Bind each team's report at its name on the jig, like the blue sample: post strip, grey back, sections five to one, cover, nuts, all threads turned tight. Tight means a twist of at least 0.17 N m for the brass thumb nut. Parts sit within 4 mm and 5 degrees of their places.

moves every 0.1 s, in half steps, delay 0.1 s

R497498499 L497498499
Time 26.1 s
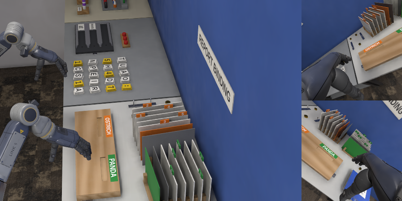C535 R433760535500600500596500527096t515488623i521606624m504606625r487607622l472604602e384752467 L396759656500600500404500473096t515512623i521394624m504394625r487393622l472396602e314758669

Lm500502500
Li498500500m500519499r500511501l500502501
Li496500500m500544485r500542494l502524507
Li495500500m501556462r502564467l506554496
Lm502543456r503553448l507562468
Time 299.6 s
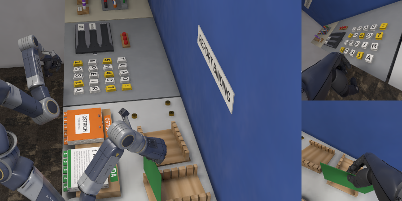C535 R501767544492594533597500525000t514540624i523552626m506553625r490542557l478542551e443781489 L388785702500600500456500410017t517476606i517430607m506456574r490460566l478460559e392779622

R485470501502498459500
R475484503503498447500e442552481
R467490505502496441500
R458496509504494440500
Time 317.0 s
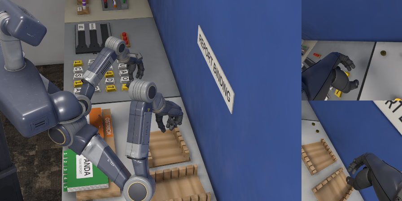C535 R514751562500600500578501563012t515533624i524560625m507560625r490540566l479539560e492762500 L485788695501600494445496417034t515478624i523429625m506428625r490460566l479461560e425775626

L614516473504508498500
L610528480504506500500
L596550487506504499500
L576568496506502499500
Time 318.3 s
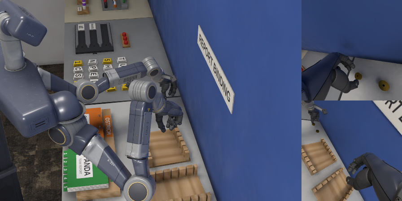C535 R514751562500600500578501563012t515533624i524560625m507560625r490540566l479539560e492762500 L520807689500600500441500420034t515478624i523429625m506428625r490460566l479461560e433761632

L495496503
L493496504
hold
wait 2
L497512499
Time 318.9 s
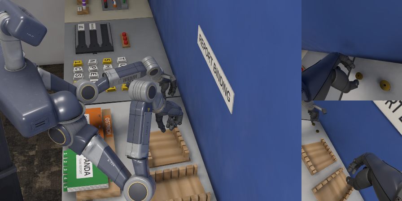C535 R514751562500600500578501563012t515533624i524560625m507560625r490540566l479539560e492762500 L519807690500600500441500420034t515478624i523429625m506428625r490460566l479461560e433761632

L497528499
L496532500
L496528500
L497522499
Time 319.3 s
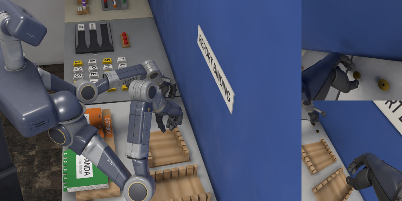C535 R514751562500600500578501563012t515533624i524560625m507560625r490540566l479539560e492762500 L519812690500600500441500419034t515478624i523429625m506428625r490460566l479461560e433762633

L497516499
hold
L496500500
hold
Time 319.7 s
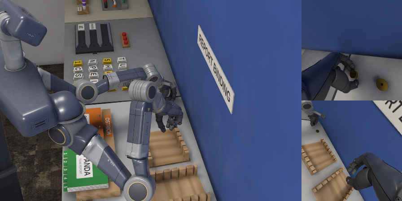C535 R514751562500600500578501563012t515533624i524560625m507560625r490540566l479539560e492762500 L519816690500600500441500419034t515478624i523429625m506428625r490460566l479461560e432762633

hold
R502510519502498499500t500495500i500505500m500505500e498500496 Lt500497500i500503500m500504500
R510524539t500489500i500512500m500512500e497498490 Lt500496500i500504500
R516540561503496496500i500511500e497492488 Li500504500m500505500
R518550578505494496500e501488488 Lt500496500i500504500m500505500
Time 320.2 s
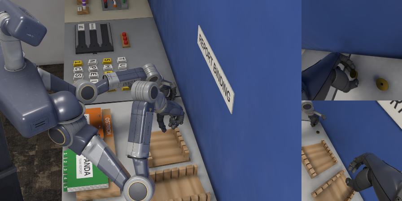C535 R516755568500600500577500564025t515527624i524567626m507567625r490540566l479539560e491762499 L519816690500600500441500420029t515475624i523431625m506431625r490460566l479461560e432762633

R517556590507492496500e507500514 Lt500496500i500504500m500505500
R517556594507492496500 L496496500i500504500m500505500
R513554600506492495500 L496492500t500496500i500504500m500505500
R508552603506494495500e511532568 L497488499t500501500i500504500m501500500
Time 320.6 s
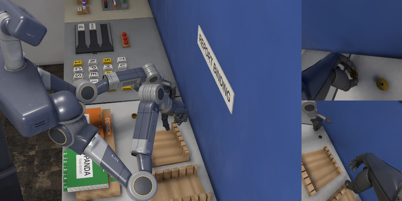C535 R521768587502600504573496568034t515522624i524572625m507572625r490540566l479539560e493762502 L519815690500600500441500420021t515472624i523436625m506437625r490460566l479461560e432762633

R503550603505494496500 L497480499i500505500m500499500
R500548605505492496500 L496470500t501487496i499505498m500506497r500500499l500500499
R498544606505492496500 L496462500t502473491i498509496m499512495r500500497l500500497
R496542606503492496500 L497460499t502478493l501500497
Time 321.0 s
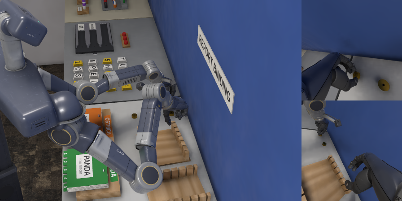C535 R523779610504600507569492572034t515522624i524572625m507572625r490540566l479539560e496767517 L519811690500600500441500420012t516467623i523441624m506440624r490460566l478461559e433762632

R495540609503492496500e511494577 L497454499t501486495i499506498m500507497r500500497
R494538612503494496500e510490580 L492450502t499511506i502497503m501498504r500500502l500500502
R494536612502494499500e506488586 L475448508498494501500t499510506
R494536612500494500500e502484590 L455448517496488502500t499507504i501499502m500499503
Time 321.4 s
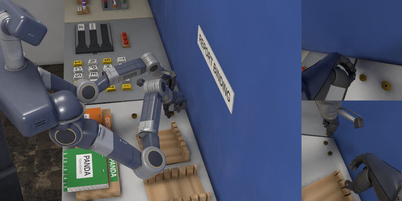C535 R522788634505600508565490575034t515522624i524572625m507572625r490540566l479539560e498766533 L518801690500600500441500419000t516458622i523443624m506446624r490460564l479461558e434761631

R495522576499496498500 L459464516498490501500t499498501i500504500m500504501
R494508529 Lt500495500i500506500m500505500
Lt500495500i500506500
Lt500498499i500503499m500502499
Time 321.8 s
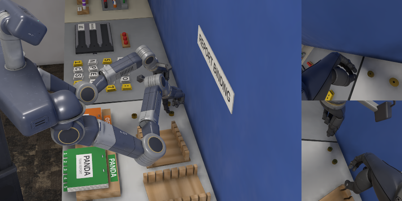C535 R522792647505600507563491577034t515522624i524572625m507572625r490540566l479539560e498764546 L512795693500600499446499416000t515459625i524446626m507448626r490460566l478461559e433762630

L497498499t501485494i498507497m499508496r500500498l501500499
R498498501 Lt503473487i497512494m498514492r500500497l501500497
Lt502480492i498508497m499510495
Lt501490497i499504499m499505498r500500497
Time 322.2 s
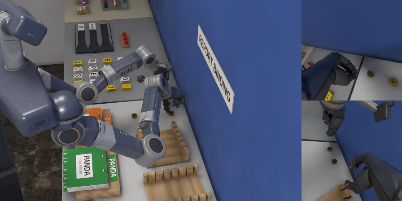C535 R522792646505600508563491577034t515522624i524572625m507572625r490540566l479539560e498764546 L513795692500600499446499416000t516455623i524449625m507451625r490460564l479461558e433762630

Lt500499500i499500500m499501500r500500497l501499498
R498498496 Lt500500499i499500500m499500500r500500498l500500498
R494498483 L499502498t500505499i500495500m499495500r500500499l500500499
R489500468 L503506496t500514501i502487501m500485501r500500502l500500502
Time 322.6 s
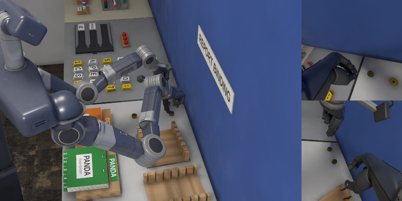C535 R522792646505600508563490577034t515522624i524572625m507572625r490540566l479539560e498764546 L513795693500600499446499416000t516457624i524447625m506449626r490460561l479460555e433762630

R485500452 L505514493500502500500t500521501i502482500m500480501r500499504l500501504
R483498442 L508520489500504500500i500485500m500483500r500500504
R484498443 L512528488502504499500
R487500455 L516530488502506499500t499503500m500497499r500500502l500500501
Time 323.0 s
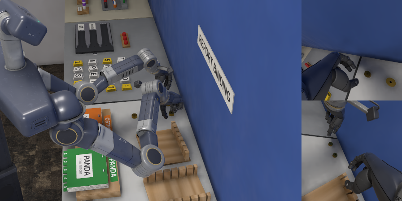C535 R519792635506599508563490577034t515522624i524572625m507572625r490540566l479539560e497768537 L515799691500600499444499417031t516476624i525430625m506430626r490460565l479461559e433762630

R492500475 L516532488
L513528489499504498500
L509522491
L506514495502502499500
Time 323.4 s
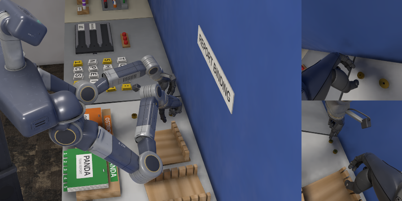C535 R518792631505600508563490577034t515522624i524572625m507572625r490540566l479539560e495770532 L519806688500600499441499419034t515478624i524428625m506428625r490460566l478461559e433762631

hold
hold
hold
hold
hold
